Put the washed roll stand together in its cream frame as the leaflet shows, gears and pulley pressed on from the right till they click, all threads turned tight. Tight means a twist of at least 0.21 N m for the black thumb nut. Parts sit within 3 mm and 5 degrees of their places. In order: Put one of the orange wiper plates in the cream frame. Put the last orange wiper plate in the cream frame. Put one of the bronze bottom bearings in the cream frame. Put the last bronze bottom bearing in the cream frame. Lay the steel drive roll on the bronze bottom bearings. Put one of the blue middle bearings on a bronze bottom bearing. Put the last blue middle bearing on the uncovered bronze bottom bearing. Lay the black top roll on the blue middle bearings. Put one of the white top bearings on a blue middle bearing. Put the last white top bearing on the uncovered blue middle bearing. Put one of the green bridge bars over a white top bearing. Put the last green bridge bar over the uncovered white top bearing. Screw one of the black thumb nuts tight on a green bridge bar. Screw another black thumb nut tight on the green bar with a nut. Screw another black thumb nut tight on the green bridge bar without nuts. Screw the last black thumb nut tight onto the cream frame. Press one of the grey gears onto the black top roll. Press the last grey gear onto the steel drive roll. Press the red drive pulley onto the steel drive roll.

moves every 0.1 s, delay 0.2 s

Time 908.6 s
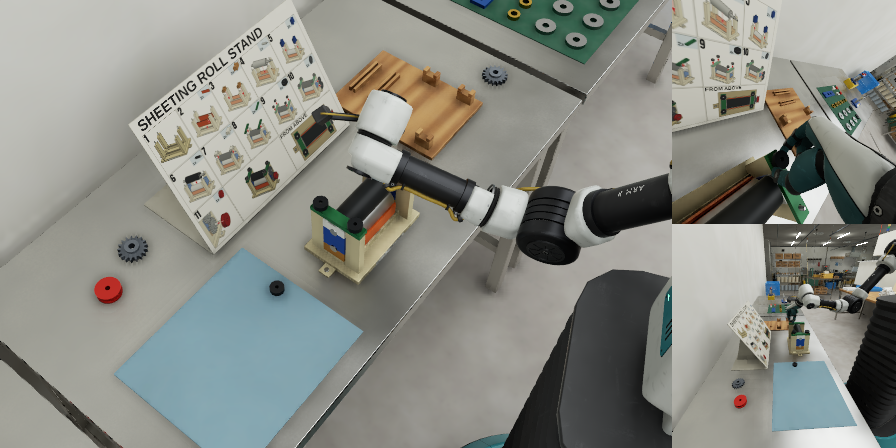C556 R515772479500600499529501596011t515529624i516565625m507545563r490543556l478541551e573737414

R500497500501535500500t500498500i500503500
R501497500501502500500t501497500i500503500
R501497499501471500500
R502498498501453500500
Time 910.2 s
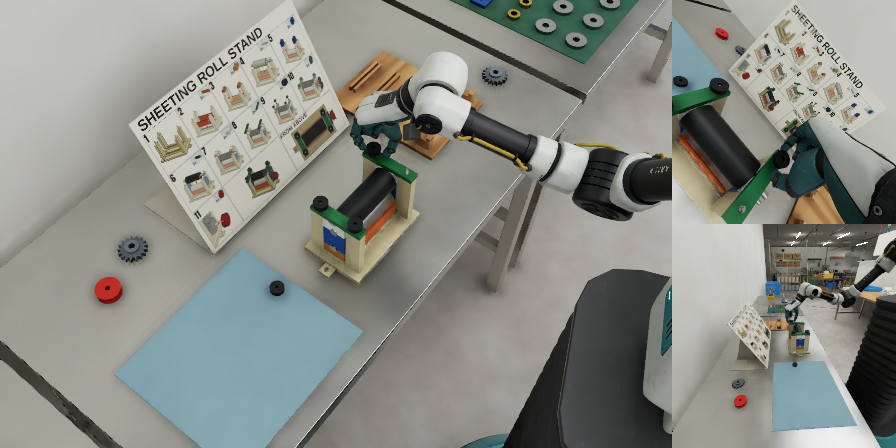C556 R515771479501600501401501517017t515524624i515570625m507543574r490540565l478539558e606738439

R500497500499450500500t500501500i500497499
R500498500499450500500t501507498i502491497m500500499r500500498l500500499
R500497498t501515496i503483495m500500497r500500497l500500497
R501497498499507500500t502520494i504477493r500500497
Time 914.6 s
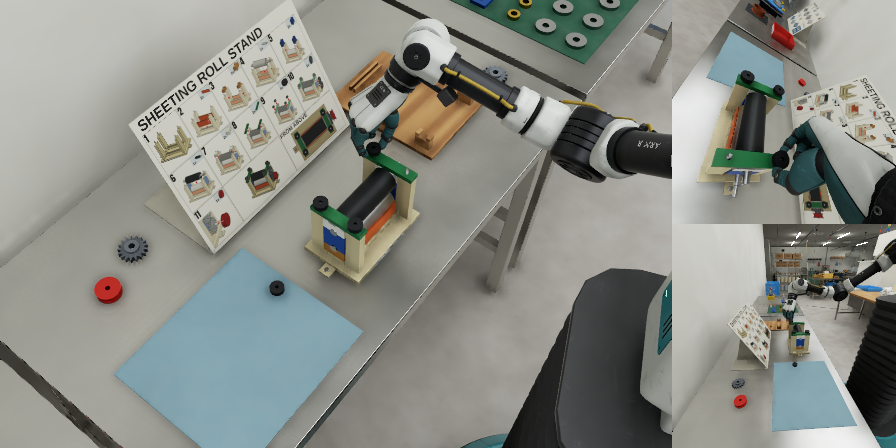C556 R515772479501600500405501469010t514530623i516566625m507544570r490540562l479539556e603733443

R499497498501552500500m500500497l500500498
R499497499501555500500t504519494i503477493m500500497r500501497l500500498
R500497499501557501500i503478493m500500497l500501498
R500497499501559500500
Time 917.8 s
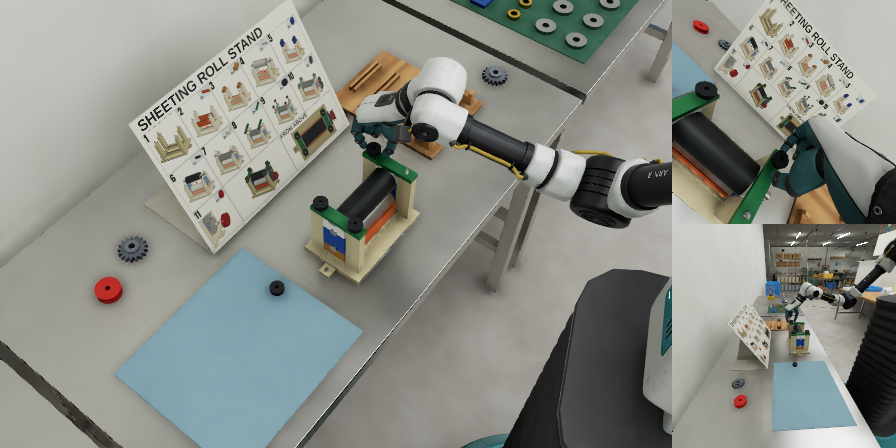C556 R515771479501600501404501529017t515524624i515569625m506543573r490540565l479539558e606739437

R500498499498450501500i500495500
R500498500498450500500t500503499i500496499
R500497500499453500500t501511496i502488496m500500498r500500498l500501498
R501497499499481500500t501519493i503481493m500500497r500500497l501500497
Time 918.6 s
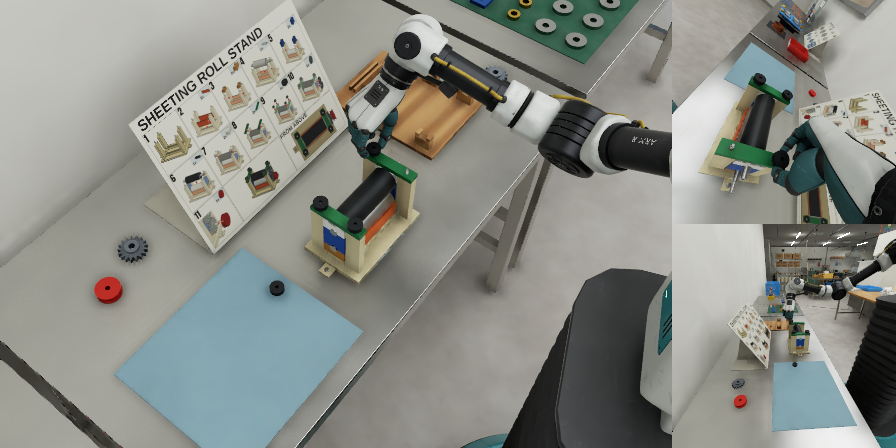C556 R514772479501600500412501452009t515530624i515565625m506543571r490540563l479540556e599731444

R500497498501552500500t504518494m500500497r500500497l500500498
R500497498501552500500
R500497499501554500500i503481494m500500497r500501497l500501498
R500497499501556500500t504517495i502482494m500500497l500501498
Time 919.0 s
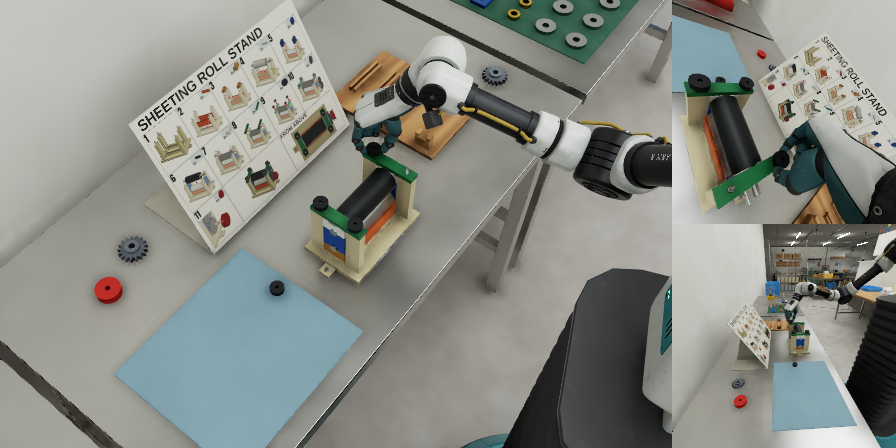C556 R515772479500600500402501519009t514531624i516566625m507543567r491540559l479540554e606740436

R500497499501558499500t504516495i502483494
R500497499501560499500t503516495m500501498r499501499l500501499
R500497499501561499500t502516495i502484495
R500497499501561499500t502517495m500501499r499501499
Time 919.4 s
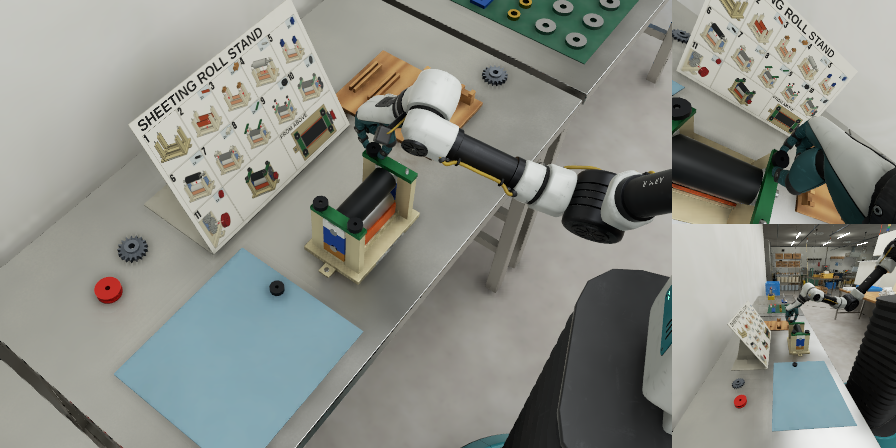C556 R515772479500600499444501583010t515530624i516565625m507543564r491541557l478541552e594746420

R500497499501560499500t503518494i502483495r500502499
R500497500500560499500i502484495r500501500
R501496499500558499500t501509498i501493498
R501496499500552498500t501500500i500501500r500499500
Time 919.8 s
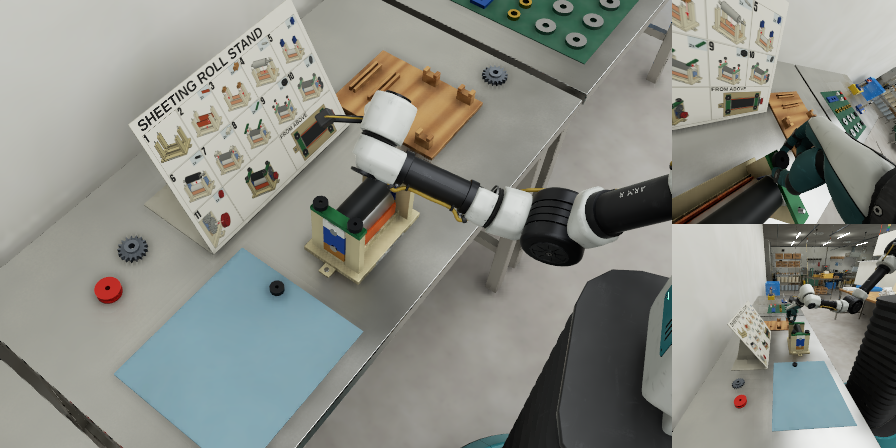C556 R514772479499600500524501597010t515529624i515565625m507545563r490543556l478542551e574738414

R501496499500542498500t500498500i500503500r500499500
R501496499500511499500t501498500i500503500
R501497498500478499500
R502499497500456499500i501500500
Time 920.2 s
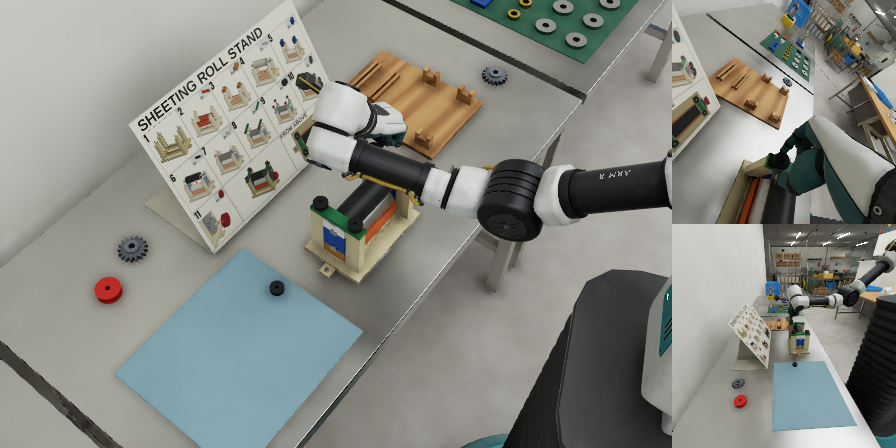C556 R514771480500600500578500563014t514526624i515567625m507545563r490542556l478542551e562726417

R502498498500446500500i500499500
R502498499500442500500
R501498499500440500500
R500498499500440500500t500498500i500501500m500499504r500499502l500499502
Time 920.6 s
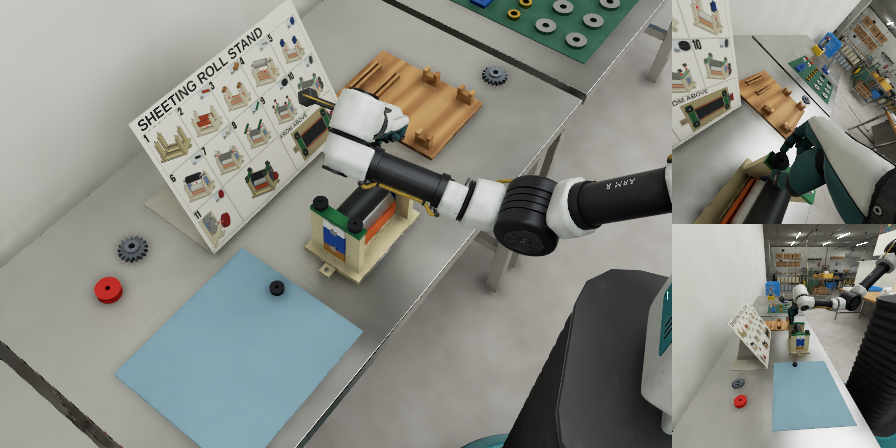C556 R515771479500600500527500596015t515525624i515567625m507545563r490542556l478542551e578741414

R500499499500440501500i500502500m500499506r500499504
R500498499500440501500m500500506l500499502
R500498499499441501500m500500505l501498503
R499497499499443501500m500500505r500500502l501498503
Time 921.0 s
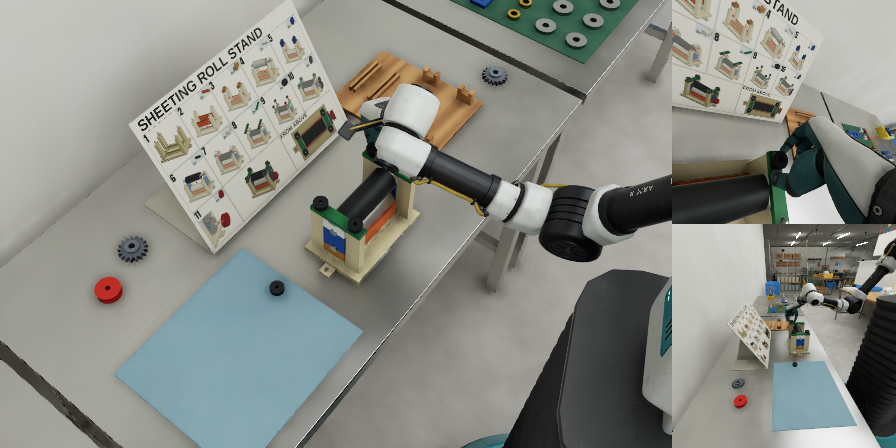C556 R515771479501600500447500585017t515524624i515568625m507543567r490541559l478541553e597746423

R500498499499446501500m500499503l500500502
R500498498499447501500t500505500i500497500m500500503r500500505l500500504
R500498499499448501500
R500497499499450501500t500505500
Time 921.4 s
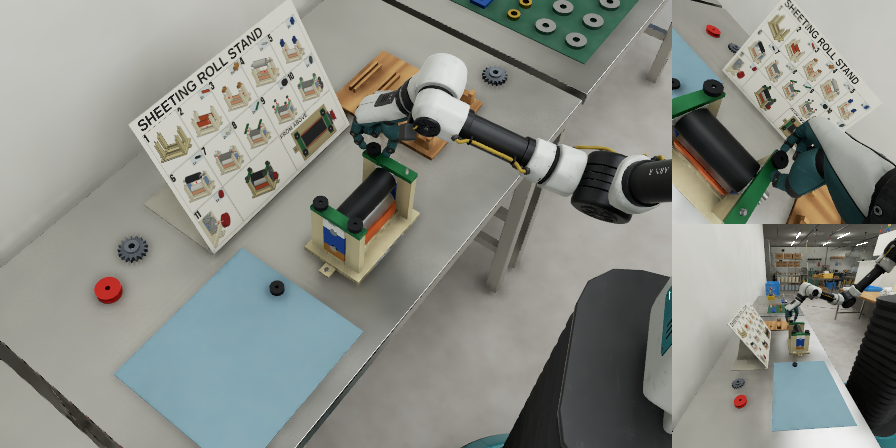C556 R515771479501600501403501522017t515524624i515569625m507543572r490540562l478540556e606738438

R500498500498450500500
R500498500498450500500t501509498i502490498m500500498r500500498l501500499
R500497499499461500500t502517495i503482495m500500497r500500497l501500497
R500497498500496500500t501519493i503478493m500500497
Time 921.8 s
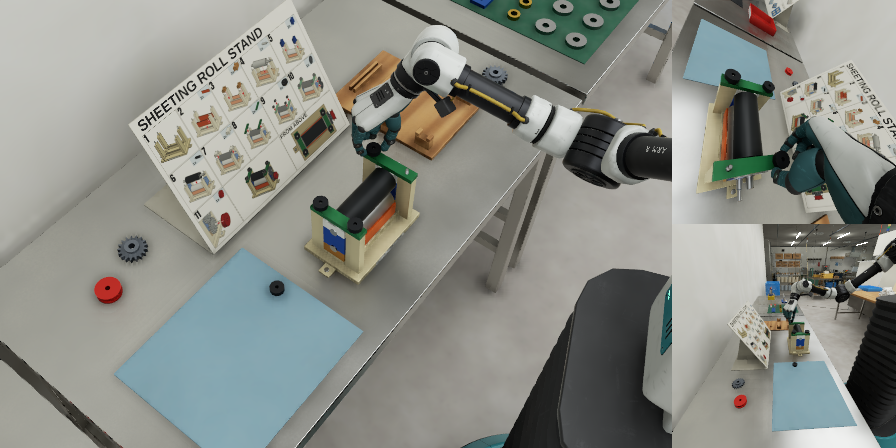C556 R515772479501600501411501454013t515528624i515569625m507543574r490541565l478539559e594729445

R501497498500530500500t501522493i503477493m500500497r500500497l501500497
R503497497500547501500t502523492i503479493m500500497r500500497
R502497498500550501500m500500497l500500498
R500497499500551500500t505520493i502480493m500500497r500500497l500500498
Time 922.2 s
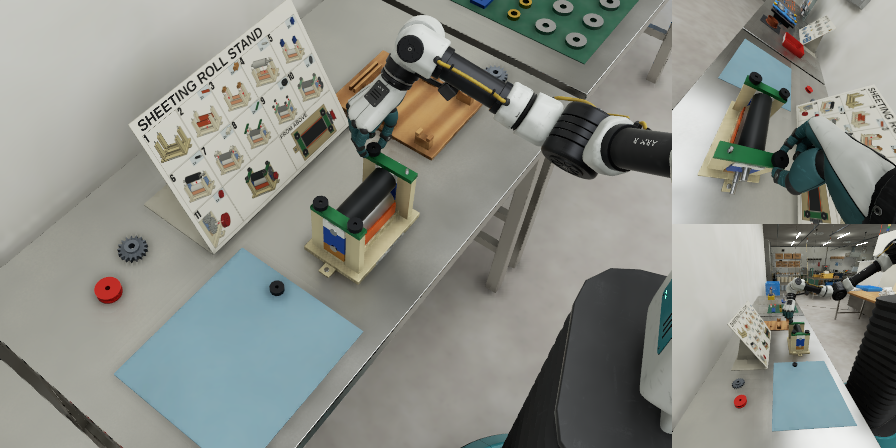C556 R514772479501600500409501458010t513530624i516566625m507543570r490540562l479539556e601732444

R499497499501552500500t506518494i502481494m500500497l500500498
R500497499501553500500t505517494i502482494m500500497r500501497l500501498
R500497499501554500500t504517495i503483495m500500497
R500497499501557500500t504516495i503484495m500501498l500501499
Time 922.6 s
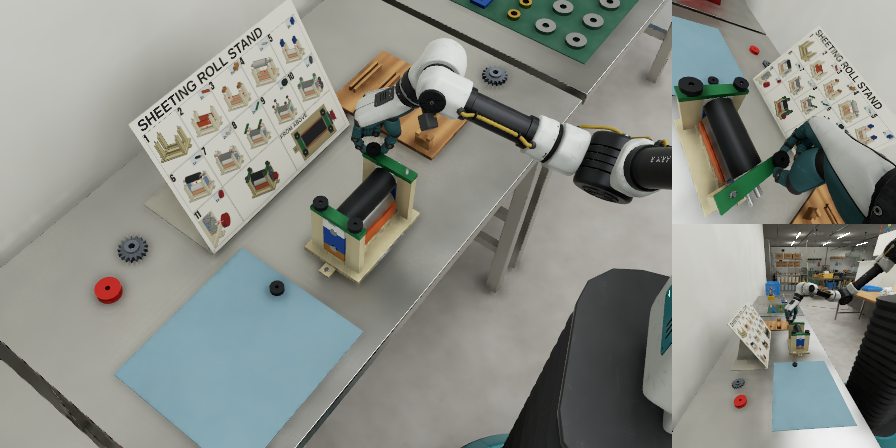C556 R515771479500600499404501527010t514530624i515566625m507543566r490540559l479539553e606741434

R500497499501559499500t503515495i502485495r499501499l500501499
R500497499501560499500m500501499
R500497499501560499500t503517495i501484495r500501499l500501499
R500497499501560499500t503521493i502482494r500502499
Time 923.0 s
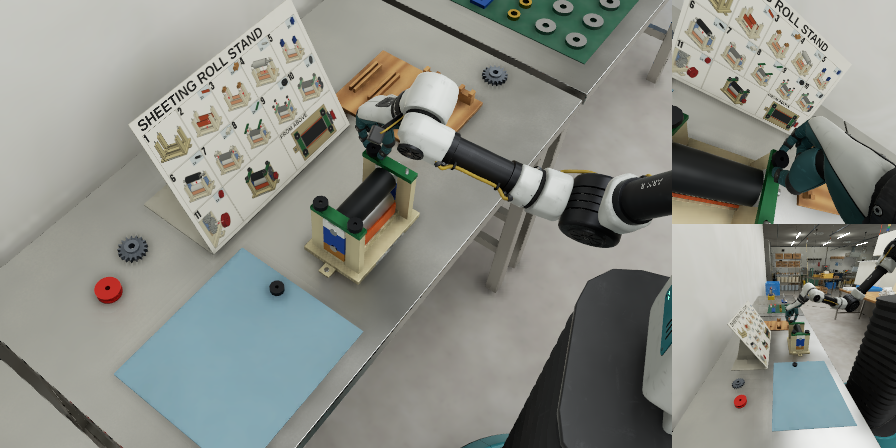C556 R515771479499600499451501587011t515529624i516566625m507544563r490542557l478541552e592746419

R500497499501561499500t504523493i503481494
R500497500500559498500t503517495i502486496r500501500
R501496500500555498500t501506499i501495499r500499500
R501496500500550499500t501499500i500501500
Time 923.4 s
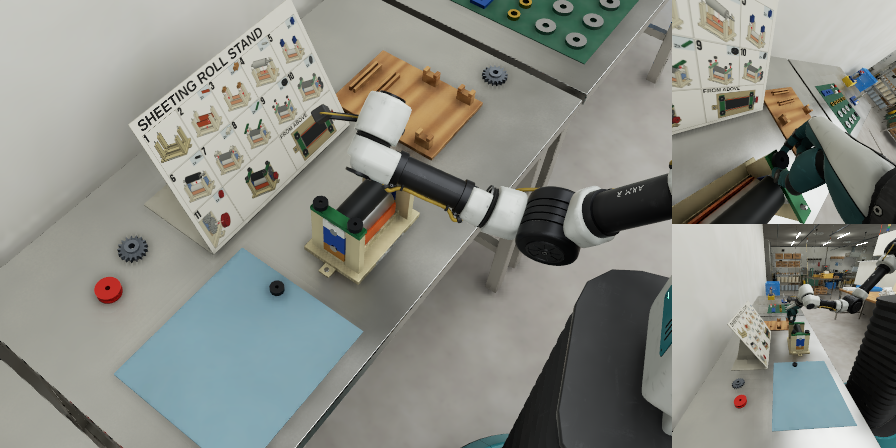C556 R514772479499600500532501595011t515529624i515565625m507545563r490543556l478542551e572737414

R501497499500531499500t501497500i500504500r500499500
R501497498500497499500
R502498498500468500500i500502500
R502498497500451500500t500498500m500500502r500499502l500499501
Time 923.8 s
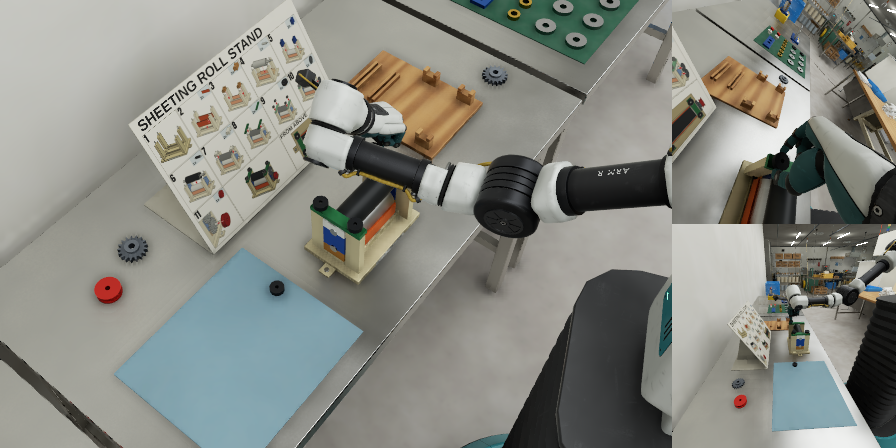C556 R514771480500600500576500565015t514526624i515567625m507545563r490542556l478542551e563727417

R501497498500444500500m500499505r500498503l500500503
R501498499500441500500
R501499500500440500500m500499505r500498503l500499503
R500499499500440501500i500501500m499500505r500501504l500500503
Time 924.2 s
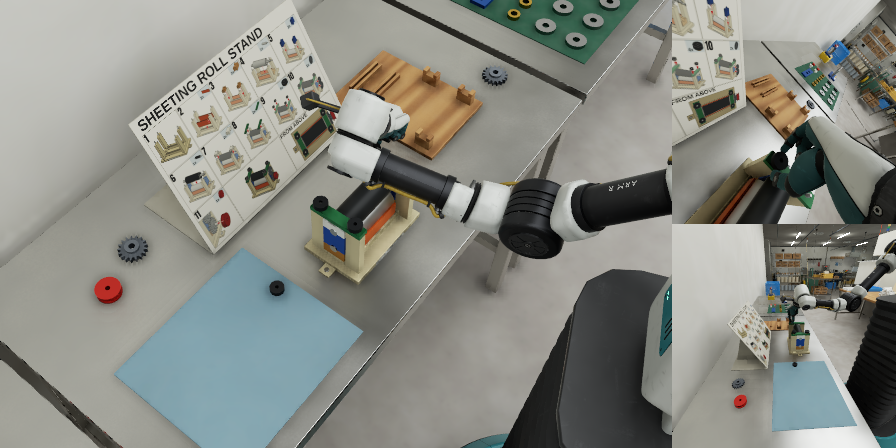C556 R515771479500600499519501598017t515524624i515569625m507544566r490541558l478541553e580742415

R500498499500440501500m499500502r500501504l501498504
R500498499500441501500m500500502r500501503
R500498499500442501500m500500502r500500502l501499503
R500498498499444501500r500500502
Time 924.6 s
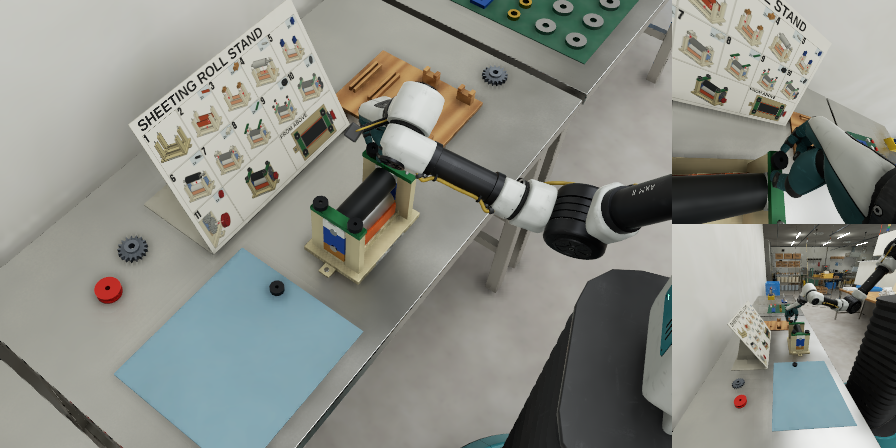C556 R515771479501600500440500580018t515524624i515570625m506543570r490541563l478540557e599745424

R500498499499445501500m500500502r500500502
R500498499499448500500t500505500i500497500m500500502
R500497500499449500500
R500497499498450501500t500505500
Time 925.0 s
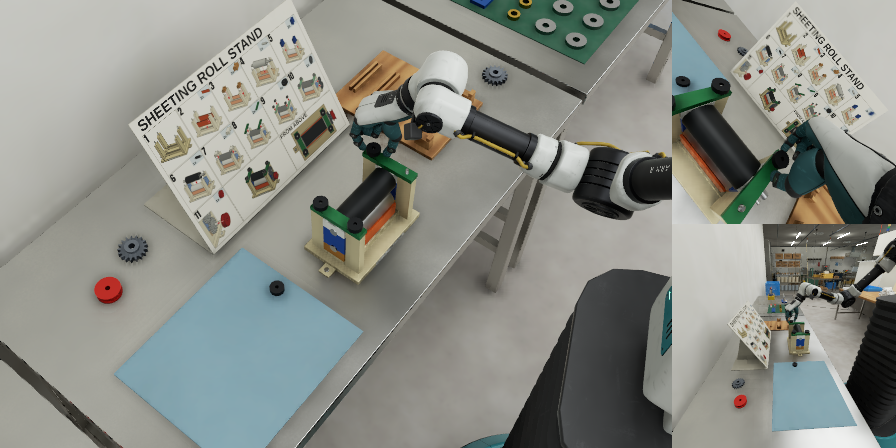C556 R515771479501600501401501515018t515524624i515570625m506543573r490541565l479540559e606738439

R500498500498450500500t501500500i500500501
R500498500499450500500t501508498i501492498m500501499r500500499l500500499
R500497498499462500500t501516495i502483495m500500497r500500497l500500497
R500496497499480501500t502522492i503477492m500500497
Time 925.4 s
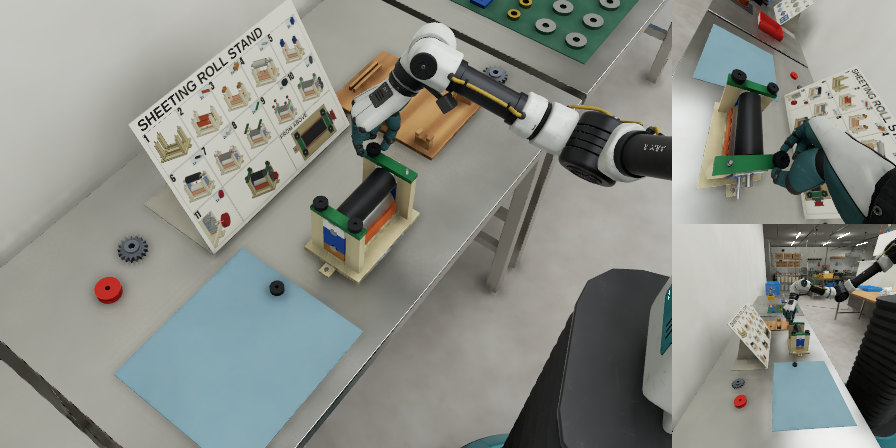C556 R515772480501600501415501448013t515528624i515569626m506543574r490541566l479540559e592728445

Ri503480494m500500497r500500497
Rm500500497r500500497l501501498
R501496498500500500500m500500497l501501498
Rt501520493i503480493m500500497r500500497l501501498
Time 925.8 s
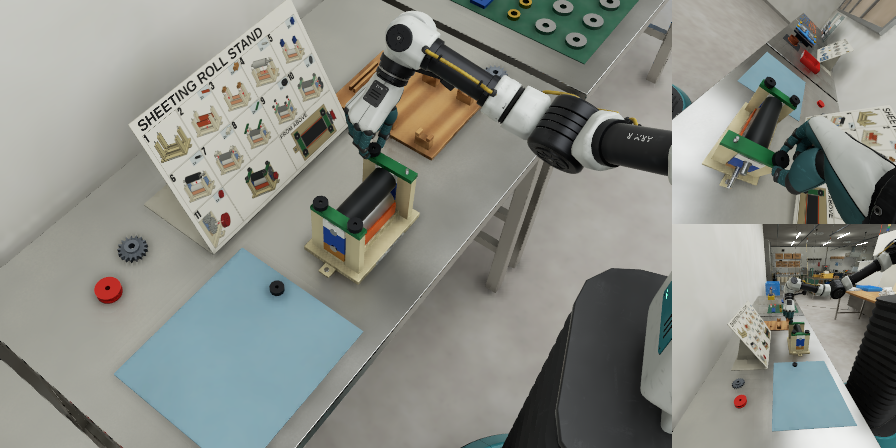C556 R515772480500600500431500428009t516531624i515566625m506543570r490540562l479540556e587724445

Rt501519493m500500497l500500498
R501497498500505500500t501518494i503481494m500500497r500501497l500500498
R501497498500522500500t501517494i503482494m500500497l500500498
R501497498501539500500i503483495m500501498
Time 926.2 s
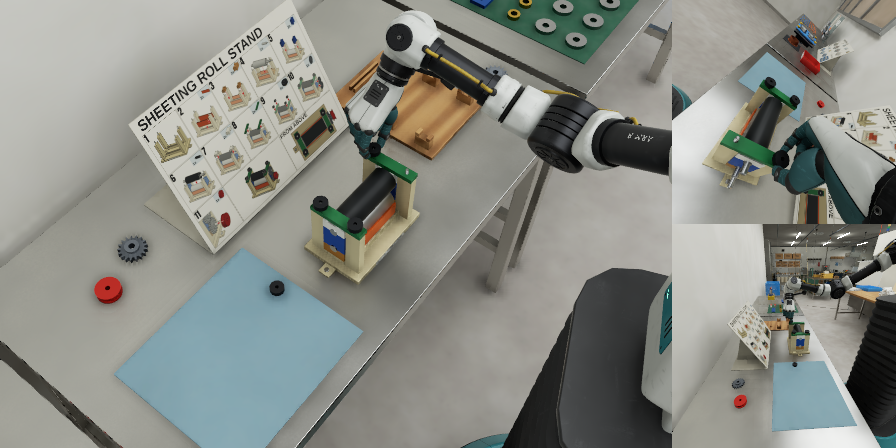C556 R514772480500600500431500428009t515531624i515566625m507543566r491540559l479541553e588725445

R501497498501547500500m500501498r499501499l500501499
R501497498500550500500m500501499r499501499
R500497499500551501500
R500497499500551501500
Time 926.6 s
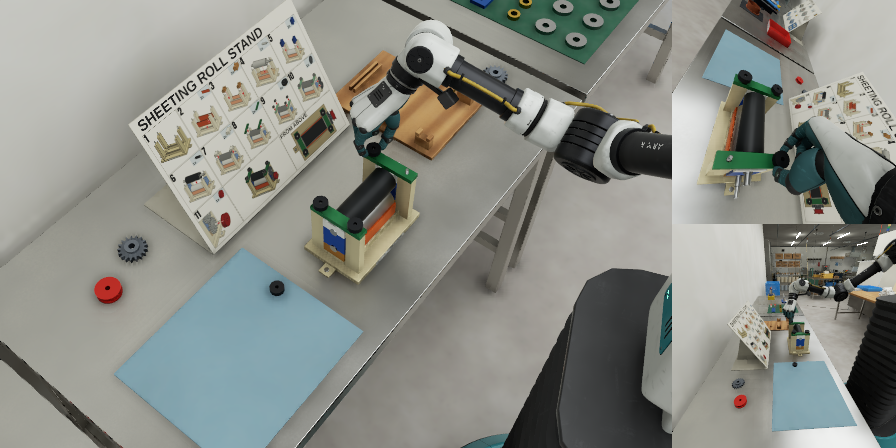C556 R515772479501600500404501472009t514531623i515566625m507544563r490542557l479541552e603734443

R500497499501552500500
R500497499501554500500
R500497499501556499500t504517495i502484495r500501499l500500499
R500497500501559499500
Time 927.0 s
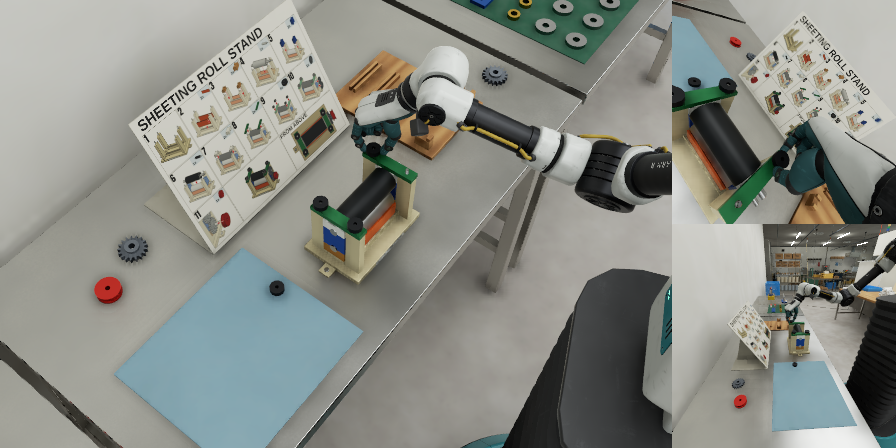C556 R515772479500600499409500542009t514531624i516566625m507545563r490542556l478542551e604743431

R500497500501560499500
R500497499501561499500
R500497499501561498500
R500497500501560498500
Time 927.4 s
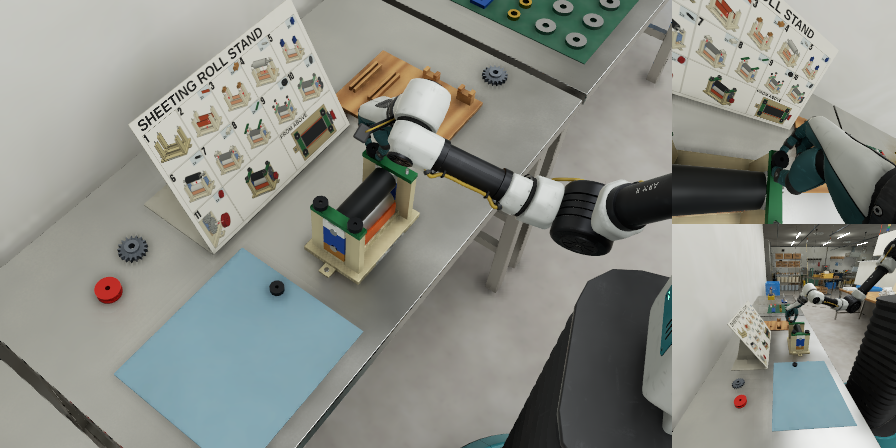C556 R515772479499600499468501595010t515530624i516565625m507545563r490543556l478542551e588745416

R500497500501560498500t502515496i501488497
R501496500500556499500t501506499i500496499
R501496500500551499500t501500500i500501500
R502497499500534499500t501498500i500503500
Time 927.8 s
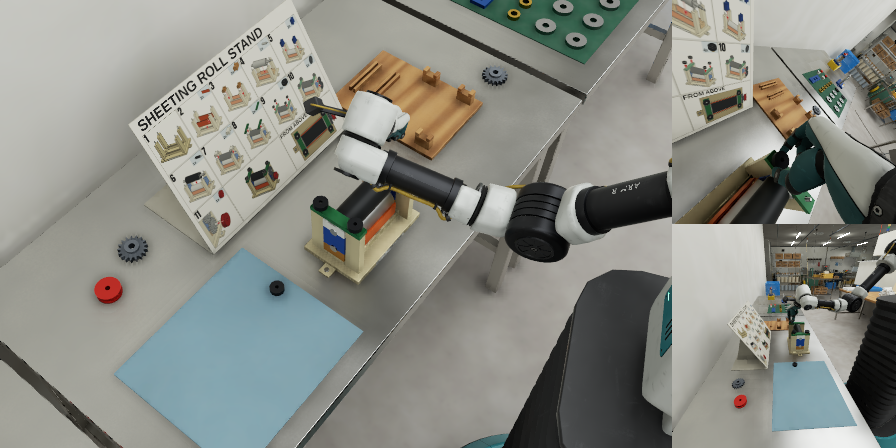C556 R514772479499600500548501587010t514529624i515565625m507545563r490543556l478542551e568733415

R502497498500500498500t502498500i501503500
R502498498500470499500
R502498498500452499500i501500500
R502497498500445500500t500500499i500499500
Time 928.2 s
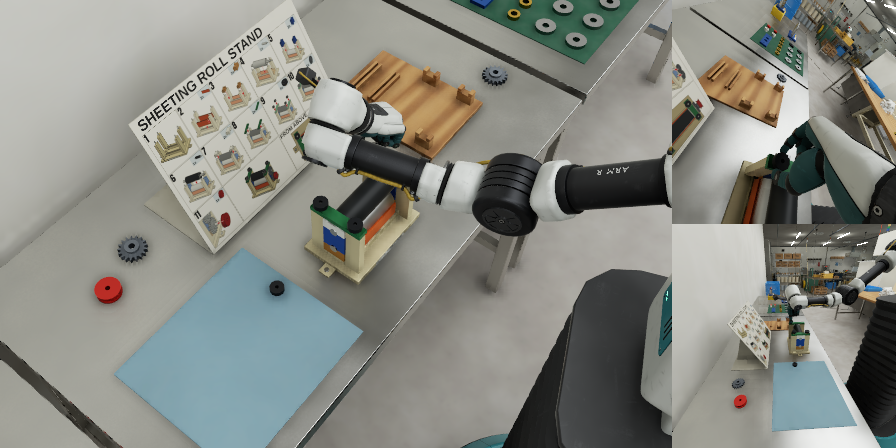C556 R514771480500600500569500572015t515526625i516568625m507545563r490543556l478542551e566731416

R501498498500442500500
R501499499500440500500
R500498499500440500500t500499500m500500502r500499501l500499501
R500498499500439501500i500501500m500499506r500499502
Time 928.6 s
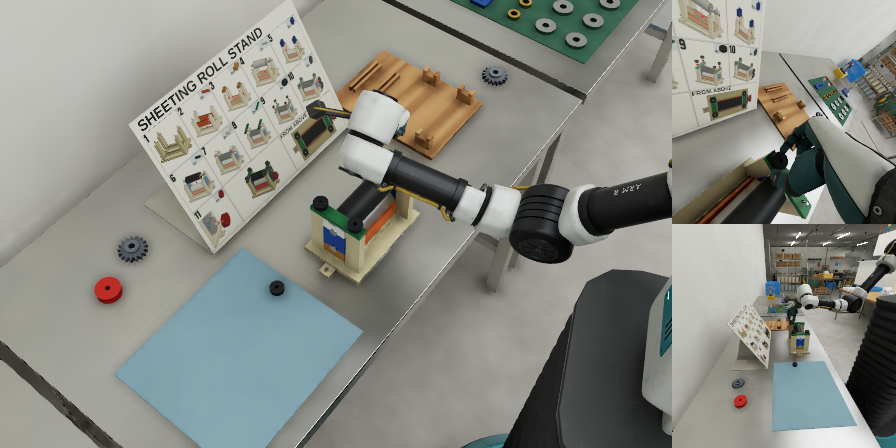C556 R515771479500600500501500600015t515526624i516568625m507545563r490543556l478542551e584744415

R500498499500441501500i499502500r500498506l501498505
R500498499500441501500t500499500m500499505
R500498499499443501500m500500503r500499504
R500498499499446501500r500500504l500500503
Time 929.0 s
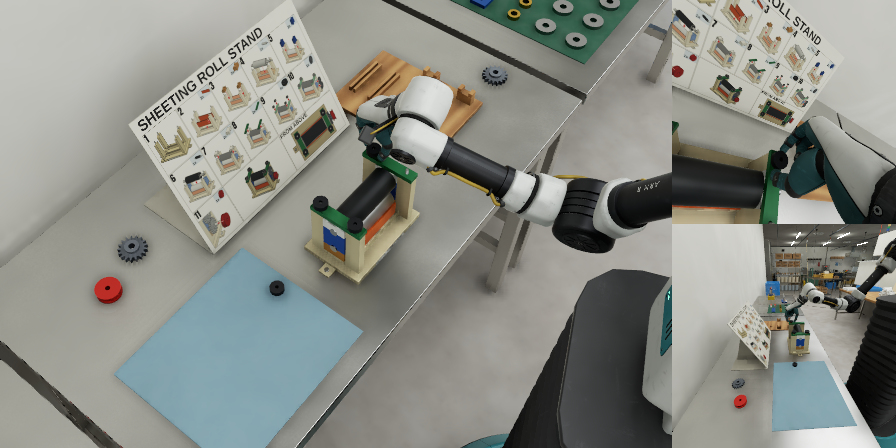C556 R515771479501600501426500568016t515525624i515569625m507544568r490541560l478540554e602744428

R500498499499448500500t500504500i500496500m500500504r500500504l500500504
R500497499499449500500i500496500
R500497499498450500500i500496500
R500497500498450500500t500499500i501499500
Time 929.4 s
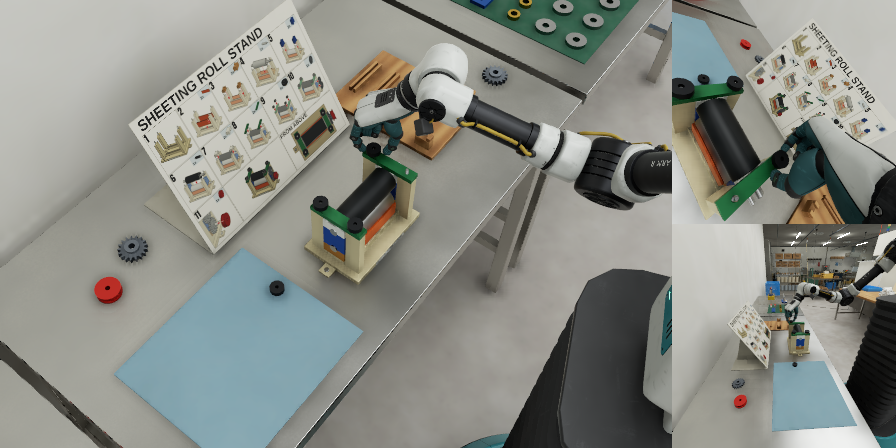C556 R515772479501600502400501499014t515526624i515569625m507543572r490540565l478539559e605736441

R500498500498450500500t500505499i501492498m500500499r500500499l501500499
R500497498499471501500t501514496i503484495m500500497r500500497l501500497
R501497497500508501500t502520494i504477493
R503497498500537500500i503480494m500500497r500500497l501500497
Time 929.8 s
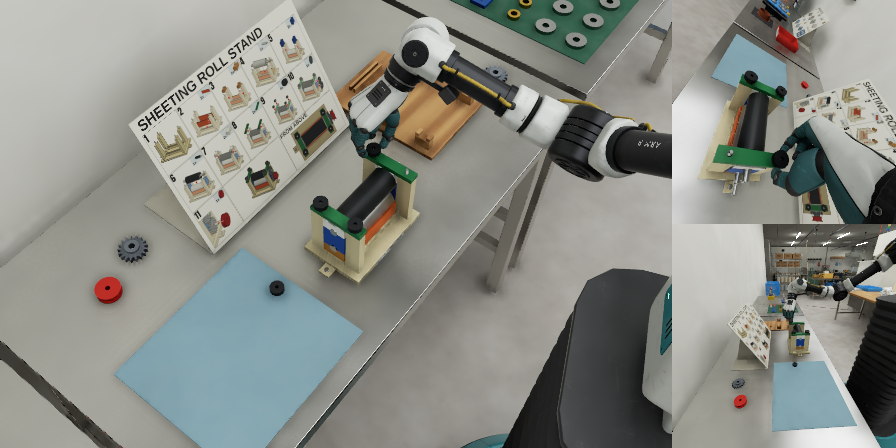C556 R514772480501600500423500437012t515529624i515567625m507543573r490541565l479539559e590726445

R503497498500548500500t502521493m500500497r500500497
R502497497500550500500t505520494i502480493m500500497l500500498
R501497497500552501500t506518494i503479493m500500497r500500497l500500498
R500497498500553501500m500500497l500500498
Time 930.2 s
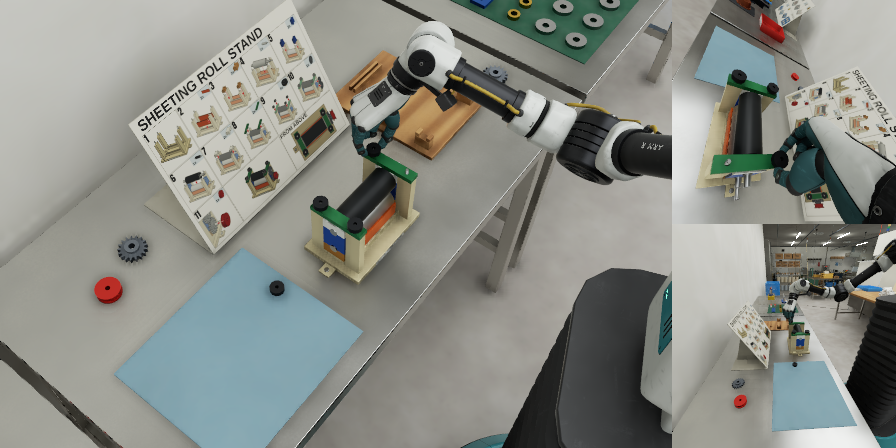C556 R515771480501600500402501478009t512531623i515566625m507543569r490540561l479539555e604735442

R500497498500554500500t506517494i503480493m500500497r500501497l500501498
R500497497501556500500t505516495i502481494m500500497l500501498
R499497497501558500500i502482494m500501498
R499497498501560500500r500501499l500501499
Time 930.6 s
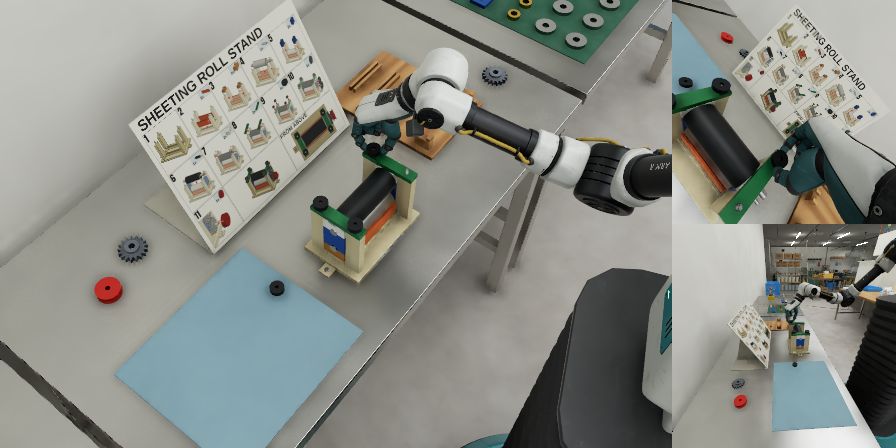C556 R515772480501600499412501548009t514530623i515566625m507543565r490541558l479540553e603744429

R499497498501561500500t504516495i503483495m500501499
R499497499501561499500
R499497499501561499500t502510497i502490497
R498497499501561499500t500502500i500498500
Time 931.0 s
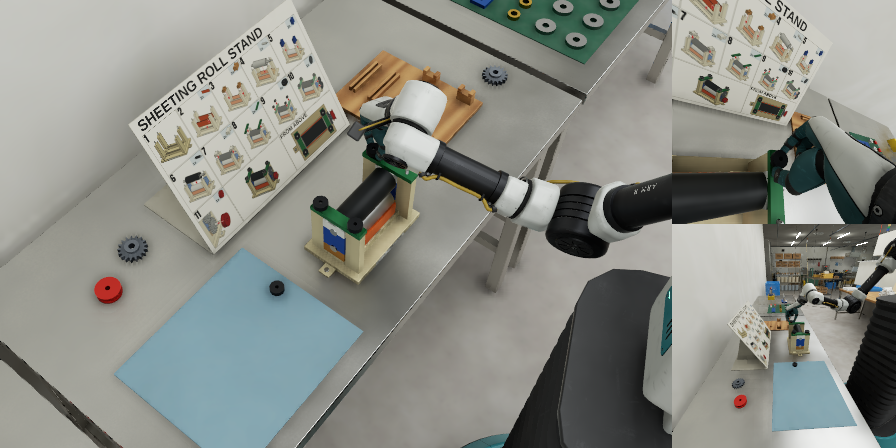C556 R515772479500600499476501597010t515530624i515566625m507544563r490542557l478541551e586744416

R499497499502543500500t500499500i499502500m500500501
R499497500502501500500t501498500i500504500
R500497500501463500500
R502497499500444500500i500501500
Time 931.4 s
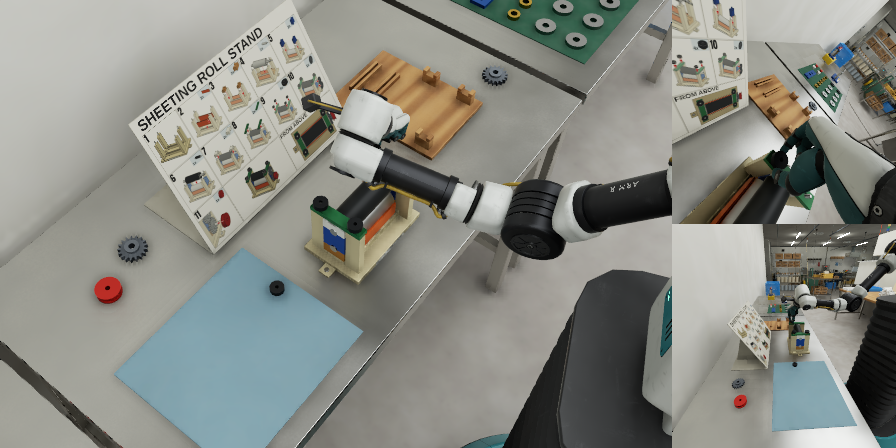C556 R514772479500600499541501591014t513527624i515567625m507545563r490542557l478541551e574738414

R502497499500440500500i500499500
R501497499500440501500
R500497499500440501500i500499500
R499497499500441501500t500499500m500499501r500499501l500499501
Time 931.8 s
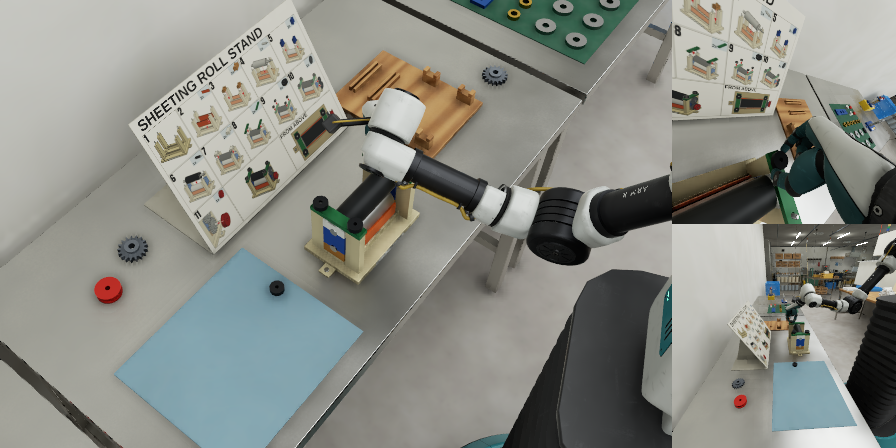C556 R515771479501600499468501595015t515526624i515569625m507545564r490542557l478541551e592745419

R499498499500443501500
R500497499499445501500t500498500i500501500m500499504r500499504l500500502
R500497499499447501500m500500506r500499504l500500503
R500497499499448501500r500500504
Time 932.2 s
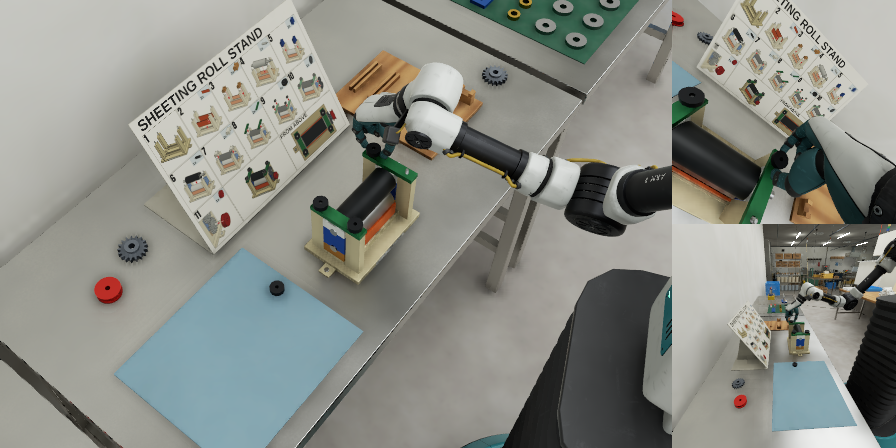C556 R515771479502600501409501542015t515526624i515568625m507544565r491541558l478540552e605741434

R500497499499449501500r500500502
R500497499499450501500m499500502r500500502l500500502
R499497499499450501500m499500502r500500502
R500497499499455500500
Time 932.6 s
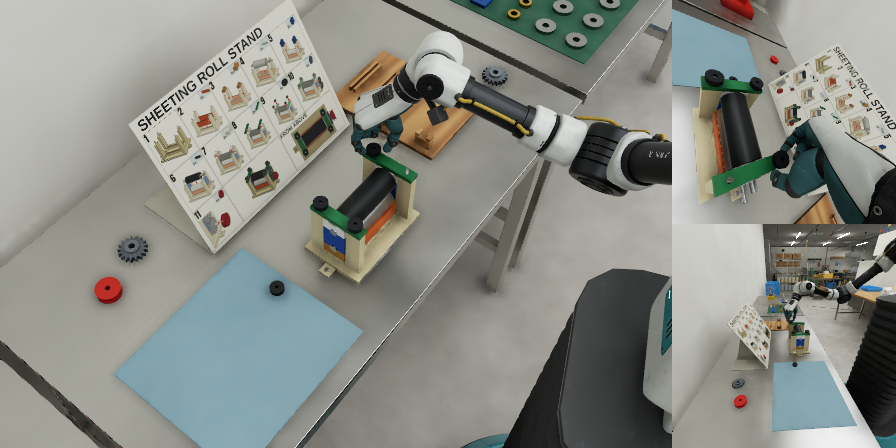C556 R515771479501600501404501471017t515524624i515570625m507544570r491540562l478540555e600732444

R500497498499471500500m500500501r500500502l501499502
Rm500500502l501499502
R502498498500498500500l501499502
hold
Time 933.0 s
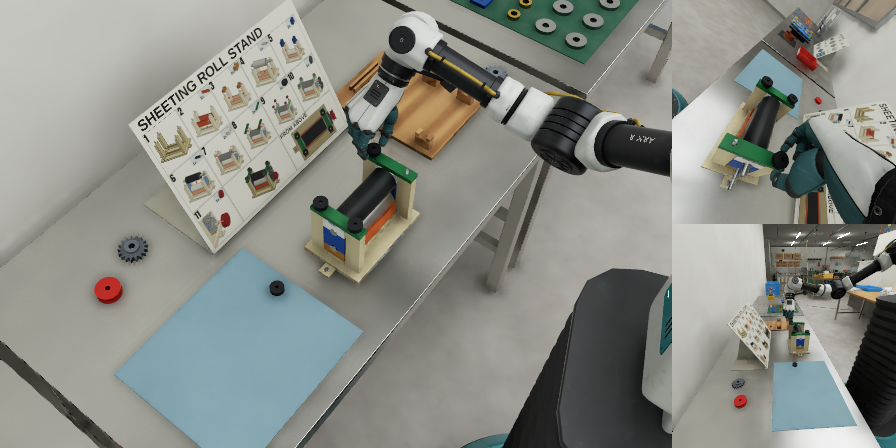C556 R514771479500600500431500428017t515524624i515570625m506543572r491540565l478540558e587724445

R501498499r499500501l500500501
hold
Rt500498500i500501500
hold
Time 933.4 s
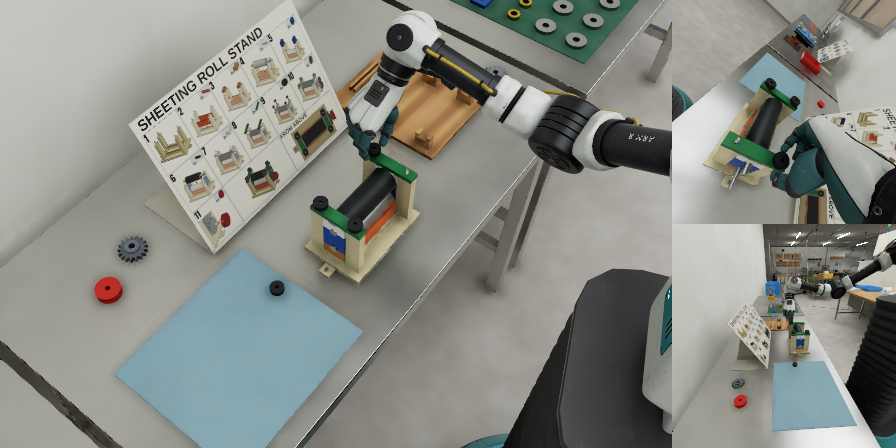C556 R515771479500600500431500428017t515524624i515570625m506543574r490540566l479539559e586724445

R502498498t500504500i500496500
Rt500504500i500496500
Ri500496500
Rt500503500i500495500
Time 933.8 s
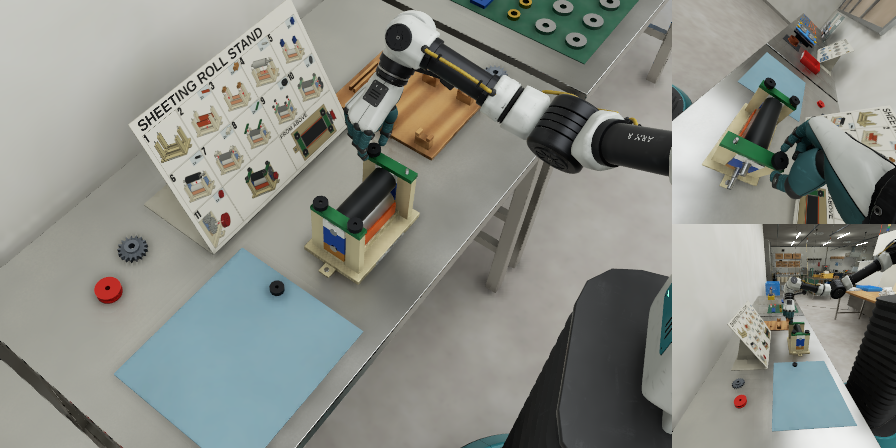C556 R515771479500600500431500428016t515525624i515569625m506543574r490540566l479539559e587724445

Ri499500500
Rt500503501i500501500
Rt500499500i500497499
Rt501509498i502487497m500500499r500500498l500500499
Rt501518494i503478493m500500497r500500497l501500497
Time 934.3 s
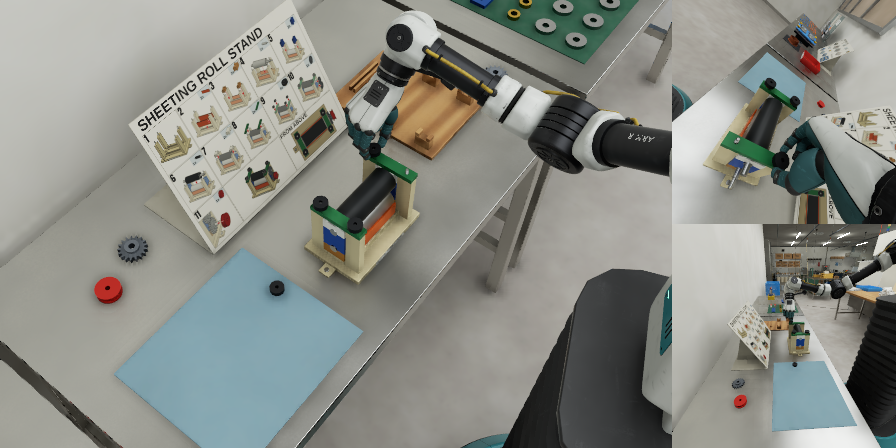C556 R515771479500600500431500428012t515528624i515567625m506543574r490540566l479539559e587724445

Rt502523491i504474490
R501498499500501500500m500500497r500500497l501501497
R501498498500506500500t502523492m500500497r500500497
R501498498500513500500m500500497l500500498
R501498498501521500500m500500497r500500497l500500498
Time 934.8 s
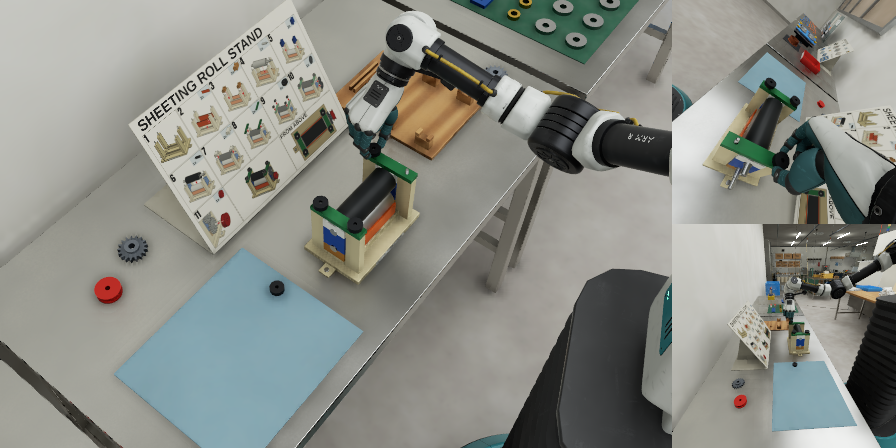C556 R515771479500600500430500429009t515530623i515565625m506543570r490540562l479540556e588725445

R501498499501527500500m500500497l500500498
R501498499500529501500
R501498499500530501500m500500497r500501498l500501498
R501498499500530500500
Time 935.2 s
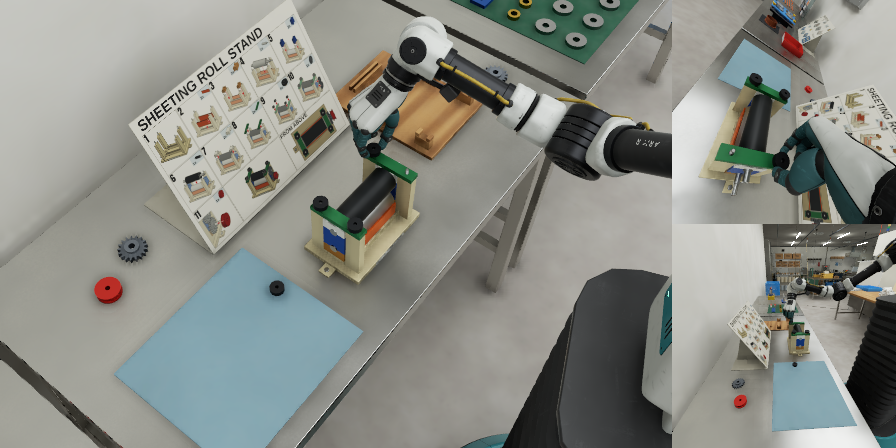C556 R515771479501600500412501453009t515530624i515565625m506544566r490540559l478540553e598731444

R500498499500530500500
R500498499500530500500m500501499r500501499l500501499
R501498499501530500500
R500498499501530500500
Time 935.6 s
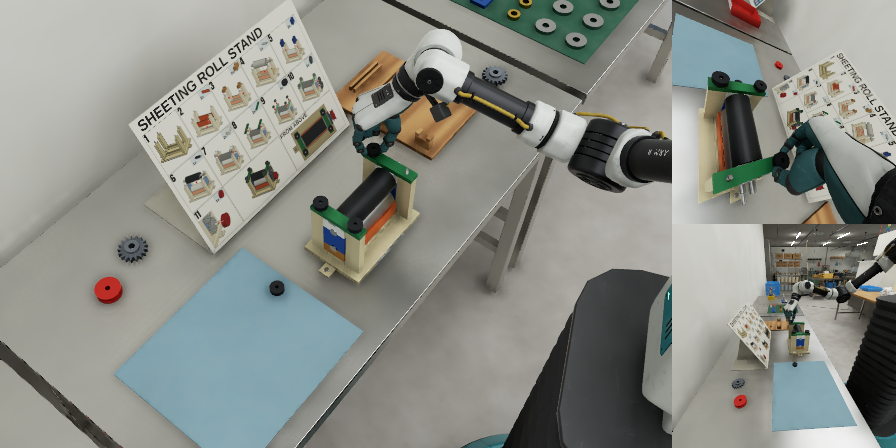C556 R514771479500600499400500493009t515530624i515565625m506544564r490541557l478541552e606736441

R500498499500530500500m500501499r500501499
R500498499500530500500
R500498499500530500500
R500498499501530499500
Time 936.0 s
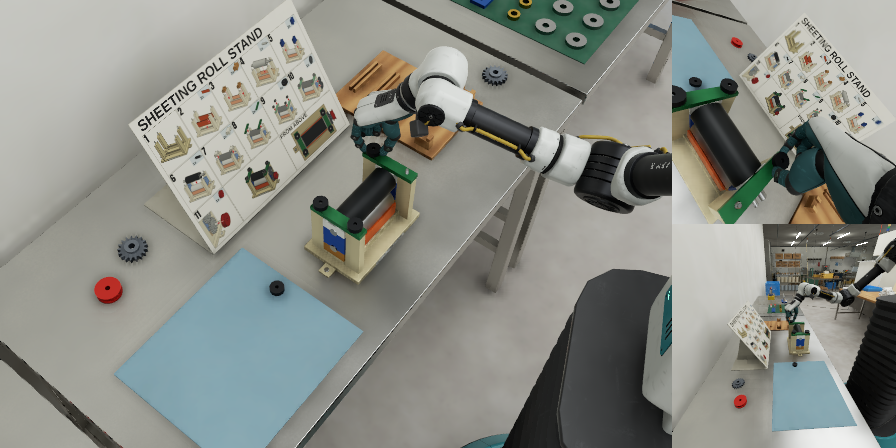C556 R514771479500600499406500534010t515530624i515565625m506545563r490542556l478542551e605742433

R501498499501530499500
R501498499501530500500
R501498500500530500500
R501498500500530499500
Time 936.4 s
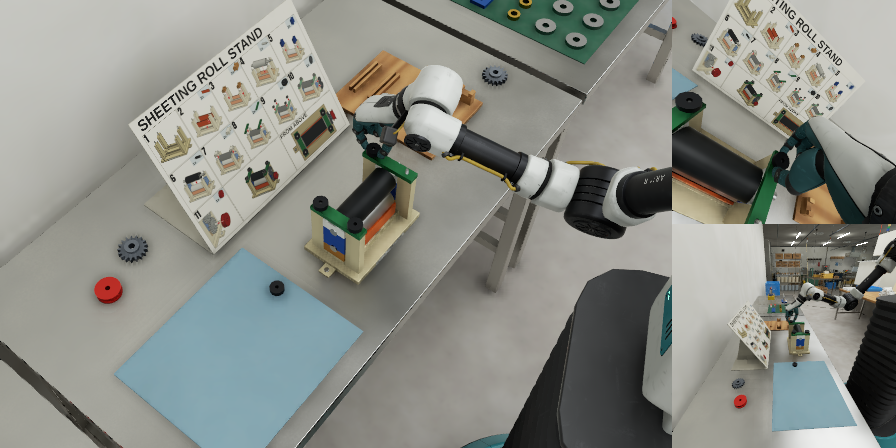C556 R514771479500600500428500569010t514530624i515565625m506545562r490542556l478542551e599745424

R501498500501530499500t505524491i504476491r500501499
R501498499501530499500
R501498499501529500500
R501498500500522500500
